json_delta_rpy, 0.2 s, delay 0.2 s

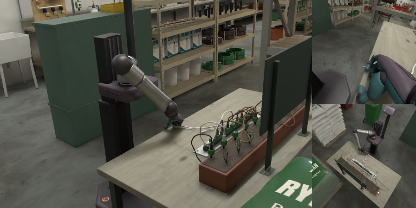R 302 63 6, -42 0 -91, -2 100 2, 30, tips 16 14 109, 17 74 107, 6 44 74, -10 40 66, -21 39 60. Base. Camera 1399 -1239 845, -63 68 -38, 75 66 -6

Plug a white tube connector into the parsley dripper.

{"arm": {"position": {"x": 9.0, "y": 0.5, "z": 12.6}, "grip": 0.39, "index": {"index_x": -0.3, "index_y": 2.5, "index_z": 0.2}}}
